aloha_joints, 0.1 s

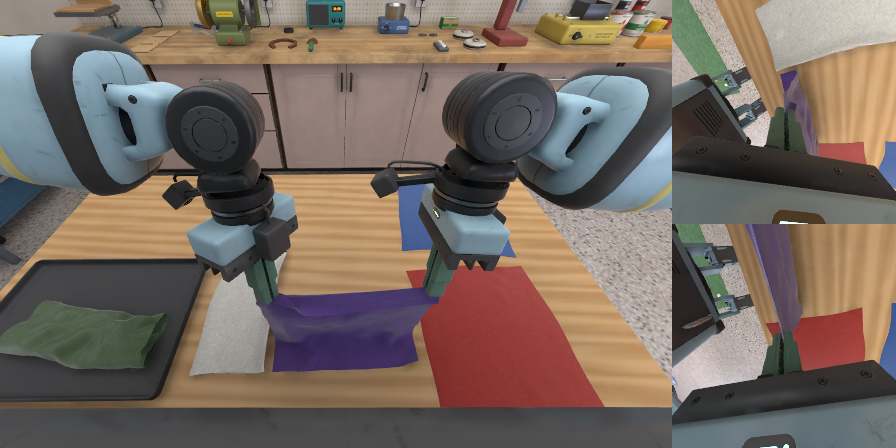R joints 111 38 -76 121 113 -100 -3, 335 -130 1048, -29 5 -96, 96 0 -29, 3. L joints 130 32 -99 120 121 -82 143, 329 92 1041, -29 -5 -96, 83 -51 -22, 3. Torso joints 446. Base. Head 0 49. Camera 169 0 1357, 66 0 -75, 0 -100 0
[2.269, 0.563, -1.732, 2.088, 2.107, -1.432, 2.488, 0.03, 1.931, 0.666, -1.335, 2.113, 1.971, -1.749, -0.052, 0.02, 0.446, 0.000, 0.000, 0.000, -0.001, 0.849]

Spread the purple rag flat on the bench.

[2.232, 0.545, -1.758, 2.009, 2.098, -1.444, 2.470, 0.05, 1.898, 0.656, -1.352, 2.038, 1.937, -1.758, -0.118, 0.05, 0.446, 0.000, 0.000, 0.000, -0.001, 0.849]
